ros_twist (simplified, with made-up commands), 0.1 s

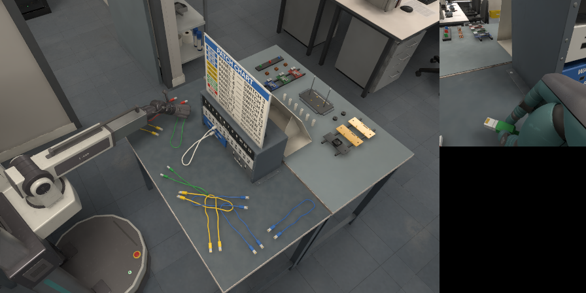R 869 -9 56, 50 35 -79, 57 -83 0, 0, tips 17 36 121, 16 60 122, 7 32 70, -8 29 64, -17 31 57. Base. Camera 62 -990 1400, 44 40 -80, 67 -74 0

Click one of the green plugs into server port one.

twist: {linear: {x: -0.112, y: -0.106, z: 0.123}, angular: {x: -0.01, y: 0.00, z: -0.24}}
gripper: {position: 0.000}
thumb: {thumb_x: 0.000, thumb_y: 0.000, thumb_z: 0.000}
index: {index_x: 0.000, index_y: 0.000, index_z: 0.000}
middle: {middle_x: 0.000, middle_y: 0.000, middle_z: 0.000}
ring: {ring_x: 0.000, ring_y: 0.000, ring_z: 0.000}
little: {little_x: 0.000, little_y: 0.000, little_z: 0.000}
cmd_vel: {linear: {x: 0.000, y: 0.000}, angular: {z: 0.00}}
